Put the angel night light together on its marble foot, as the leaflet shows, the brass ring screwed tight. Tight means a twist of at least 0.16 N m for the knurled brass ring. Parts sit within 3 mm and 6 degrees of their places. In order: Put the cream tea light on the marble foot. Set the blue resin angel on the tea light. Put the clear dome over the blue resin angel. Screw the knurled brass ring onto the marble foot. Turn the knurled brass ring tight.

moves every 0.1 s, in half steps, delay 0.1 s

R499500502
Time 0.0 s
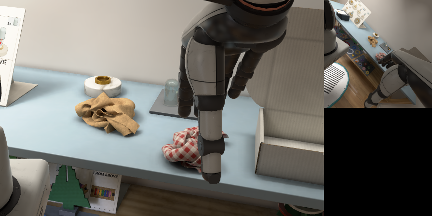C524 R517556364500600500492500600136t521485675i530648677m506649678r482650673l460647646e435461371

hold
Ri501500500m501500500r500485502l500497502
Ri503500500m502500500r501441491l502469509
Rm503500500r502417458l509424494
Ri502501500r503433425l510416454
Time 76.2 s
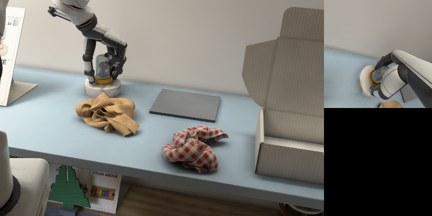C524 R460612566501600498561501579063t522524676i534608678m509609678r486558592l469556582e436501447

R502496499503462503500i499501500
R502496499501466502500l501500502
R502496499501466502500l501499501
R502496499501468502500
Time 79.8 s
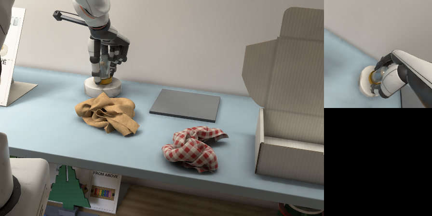C524 R460612566499600500531500595052t522530676i534603678m509604678r486560580l469560573e443498444

R499500496499534498500
R499500496499536498500
R499500496499552498500
R501500496499570498500
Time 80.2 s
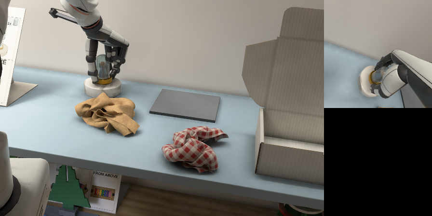C524 R460612566499600500556500583052t522530676i534603678m509603678r486560580l469560573e439499445

R501500496497578497500
R501500496497578497500
R501500496497572497500t499508499i499495499m500494499
R499500496497556497500t500502500i500499500m500499500
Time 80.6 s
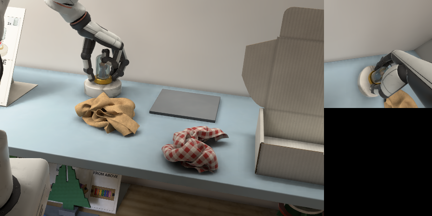C524 R461612566499600501592500540052t522529677i534603678m509603678r486560580l469560573e433508451

R499500496499532498500t500500499i500501500m500501500
R499500496498500499500t500499500i500502500m500502500
R501500496498470499500t500499500i500502500m500502500
R501498496500446500500t500498500i500503500m500503500
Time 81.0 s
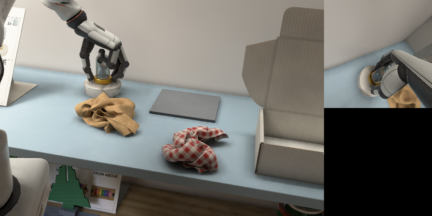C524 R461612566500600500597500526056t522527676i534605678m509605678r486560580l469560573e431517455

R499496498502430501500t499496500i500505500m500505500r500499502l500499502
R501494498501424502500t499497500i500503500r501496505l501497507
R501496498501424502500m500502500r500498508l501498505
R501496498501432502500r500499506l501497505
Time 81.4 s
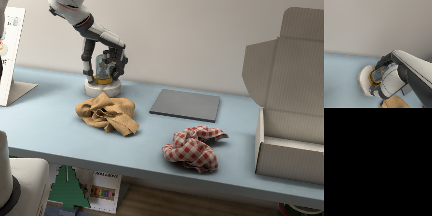C524 R460613566501600499571500570064t522524677i534609678m509610678r486557584l469557577e435504448

R501496498503448503500i499500500r500500504l501498504
R502494499503460503500r500500503l501499505
R502496499503466503500r500500503l501500503
R502494499501466502500r500500503l500500502
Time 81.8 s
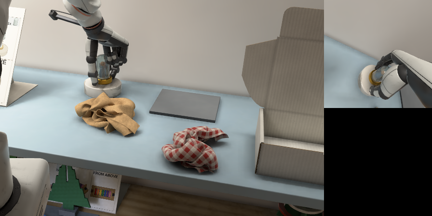C524 R460613566501600499541501591064t521524677i533609678m509610678r486557590l470555583e440499444

R501496498501466502500r500500503
R502496501501468502500l500500501
R502496501501468502500
R502496499501468502500
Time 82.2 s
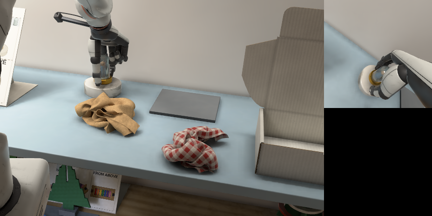C524 R460613566501600499517501599064t521524677i533609678m509610678r486557593l469555584e444498444

R502496499503468503500
R502496499501468502500
R502496501501468502500
R500498500501460502500
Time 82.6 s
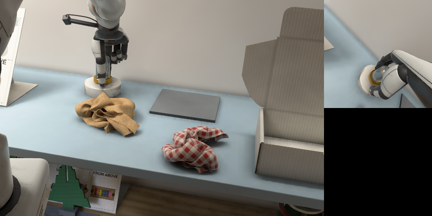C524 R461612566501600499492501600064t521524677i533609678m509610678r486557593l469555584e448500444

R501498498501452502500
R500496500501448502500
R502496501501444502500
R502498501501440502500
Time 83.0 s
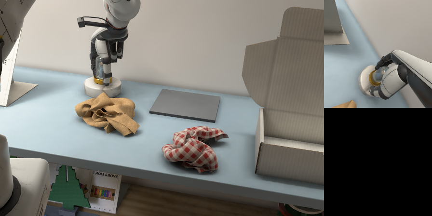C524 R460612566501600500457501590064t521524677i533609678m509610678r486557593l469555585e452506447

R500498500501438504500t500501500i500499500m500499500
R501498498499446504500t500505500i500495500m500494500
R501498498499456502500i500495500
R501498498499474502500t500505500i500494500m500494500
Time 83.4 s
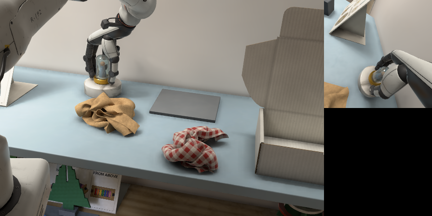C524 R460612566501600500424500565058t521526677i533606678m509606678r486557593l469555585e458521452

Rt499500500i500499500m500499500
Rt500505499i500498499m500497498r500500499l501500499
Rt500510498i500496499m500495498r500500496l501501496
Rt501513498i500494499m500493498
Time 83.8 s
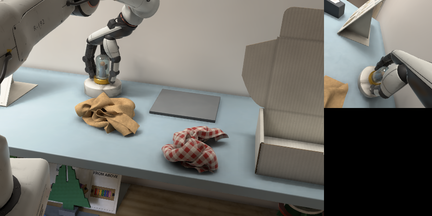C524 R460612566500600500419500558054t521528676i533604678m509604678r486557593l470555584e459529454

R501498498500510500500t501517497i499491499m500491498r500500496l501501496
R501500498500524500500t501517497r500500496l501501496
R499500496500534500500t501519496i499490498m500489497r500500496
R499500496501538498500r500501496l500501497
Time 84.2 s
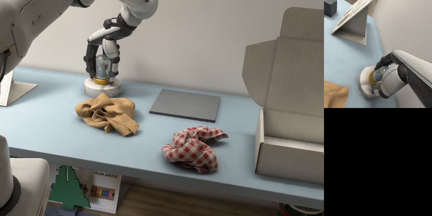C524 R461613566500600500426500568052t521530676i534603678m509603678r486557587l470557578e458524453

R501498496501538498500r500501496l500501497
R501498496501538498500i498490498r499501496l500501497
R501500498501538498500
R501498498501538498500t503518497r499502498l500501498
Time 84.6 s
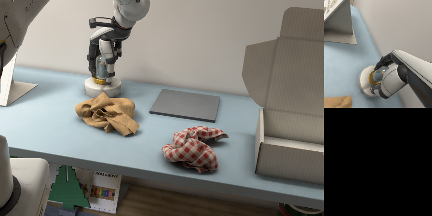C524 R460613566499600499448500586051t520530676i534602678m509603678r486558582l470558574e455512449

R501498496501538498500
R501498496501538498500t506519496r500502498
R501498498500490500500
hold
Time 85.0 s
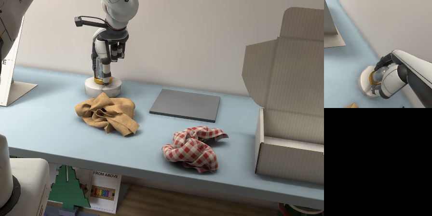C524 R460612566499600500470500595052t518530676i534602678m509604678r486560580l469559573e452504446

hold
hold
hold
R497500497500512500500
R497504497500522500500
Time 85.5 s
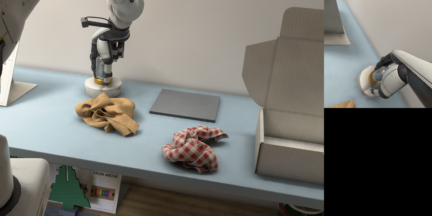C524 R461613566499600499460500592051t522530676i534602678m509602677r486560580l469559573e454507447

R497502497500526500500
R499502498500524500500
R499502498501522498500t508520497r499502499
R502502499501518498500
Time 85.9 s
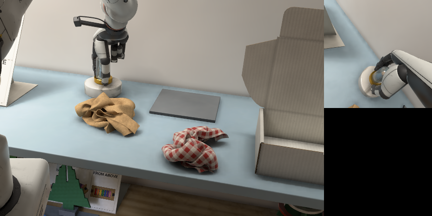C524 R460613566498600500475500597051t520529676i534601677m509603677r486560580l469559573e451504446

hold
hold
hold
R501498498500500500500
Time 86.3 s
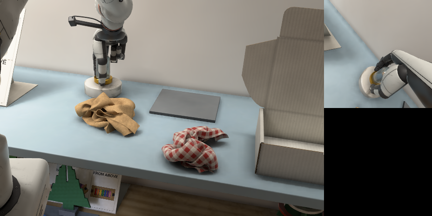C524 R459613566498600500482500598051t522529676i534600677m510603677r485561579l469559573e450502445

hold
hold
hold
R501498498500500500500
hold
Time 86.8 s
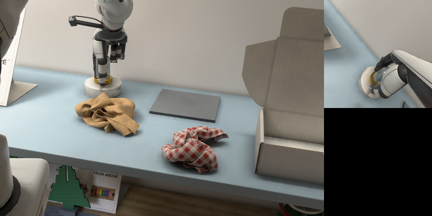C524 R459613566498600500481500598051t522529676i534599677m509603677r485561579l469559573e450502445

R501498498
hold
Rt502514497i499496499m499492498
Rt501504500i500499500m500498500
Rt500499500i500501500m500501500r501500500l499500500
Rt500499500i500501500m500501500
Rt500499500i500502500m500502500
Rt500498500i500502500m500502500r499500500l501500500
Rt500496500i500506500m500504500r499499502l501500502
Ri500506500r499499505l502496504
